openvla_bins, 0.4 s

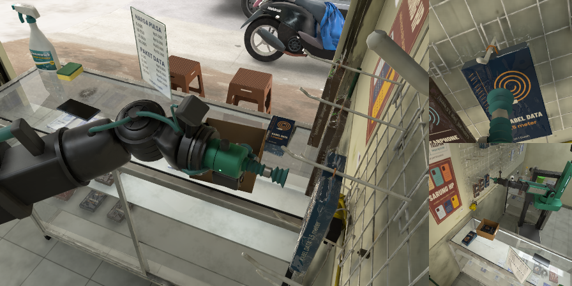R 84 41 364, 91 29 -29, -41 69 -59, 40. Camera 1607, 2 -73 -68

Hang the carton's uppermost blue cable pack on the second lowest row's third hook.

85 117 144 144 104 154 255
